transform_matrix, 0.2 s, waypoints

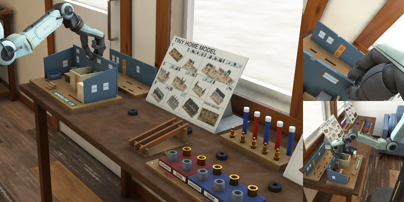R 229 591 137, 4 9 -99, 51 85 10, 0, tips 19 46 148, 31 66 150, 8 66 150, -14 51 67. Base. Camera 1340 -1194 721, -39 85 -36, 91 42 2
matrix: -0.857 0.513 0.045 0.229 0.515 0.852 0.093 0.591 0.010 0.103 -0.995 0.137; gripper: 0.000; thumb: 0.019 0.046 0.148; index: 0.031 0.066 0.150; middle: 0.008 0.066 0.150; ring: -0.014 0.051 0.067
base: 0.000 0.000 0.000

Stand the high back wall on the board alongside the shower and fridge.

matrix: -0.857 0.513 0.044 0.229 0.515 0.853 0.092 0.591 0.009 0.101 -0.995 0.135; thumb: 0.021 0.067 0.140; index: 0.029 0.056 0.146; middle: 0.007 0.057 0.145
